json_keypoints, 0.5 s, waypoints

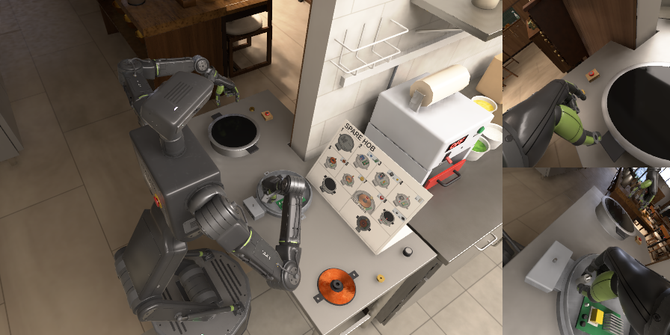R 342 -44 31, 0 2 -100, 0 100 2, 3, tips 16 34 125, 16 59 126, 7 45 63, -10 43 56, -22 42 51. L 443 464 113, -4 -19 -98, -98 19 1, 47, tips 15 -4 124, 15 -90 125, 6 -44 74, -10 -41 66, -21 -39 59. Base. Camera -174 -710 1205, 35 54 -76, 85 -52 2
{"right": {"points": [342.1, -46.4, 151.2, 342.4, -55.7, 31.1, 342.3, -32.7, 31.5], "thumb": [15.9, 34.2, 124.8], "index": [16.4, 59.2, 125.8], "middle": [6.8, 45.1, 62.8], "ring": [-10.5, 42.6, 55.9], "little": [-22.1, 41.9, 50.6]}, "left": {"points": [447.7, 486.3, 230.9, 409.4, 470.3, 113.4, 475.7, 457.6, 112.9], "thumb": [15.1, -4.1, 124.4], "index": [14.9, -89.6, 125.3], "middle": [6.2, -43.6, 74.0], "ring": [-10.2, -40.5, 66.3], "little": [-21.3, -39.5, 59.2]}, "base": [0.0, 0.0, 0.000]}

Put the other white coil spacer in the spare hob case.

{"right": {"points": [342.6, -46.7, 141.4, 342.9, -54.5, 21.2, 342.8, -34.5, 21.6], "thumb": [17.0, 43.2, 122.4], "index": [17.7, 49.2, 122.7], "middle": [6.8, 45.1, 62.7], "ring": [-10.7, 42.8, 55.8], "little": [-21.6, 41.9, 50.5]}, "left": {"points": [447.8, 486.1, 231.0, 409.4, 470.2, 113.4, 475.9, 457.5, 112.9], "thumb": [15.0, -4.9, 124.4], "index": [15.0, -90.3, 125.2], "middle": [6.2, -43.9, 74.0], "ring": [-10.2, -40.5, 66.5], "little": [-21.0, -39.5, 59.3]}, "base": [-0.1, 0.0, 0.000]}
